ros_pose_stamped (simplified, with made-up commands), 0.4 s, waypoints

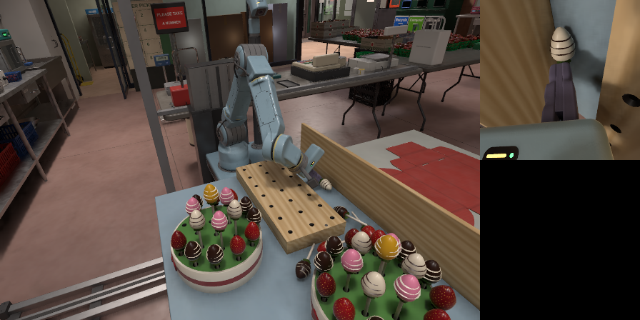R 544 135 59, 5 71 -70, 6 -70 -71, 0. Base. Camera 1153 -314 556, -83 26 -50, 34 94 -7
pose: {position: {x: 0.5436, y: 0.1350, z: 0.0594}, orientation: {x: -0.922, y: -0.018, z: -0.033, w: 0.385}}
gripper: {position: 0.0000}
base: {forward: 0.0000, left: 0.0000, turn_left: 0.000}

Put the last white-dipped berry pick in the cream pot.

pose: {position: {x: 0.5257, y: 0.1264, z: 0.0483}, orientation: {x: -0.946, y: 0.014, z: -0.011, w: 0.325}}
base: {forward: 0.0000, left: -0.0001, turn_left: 0.000}
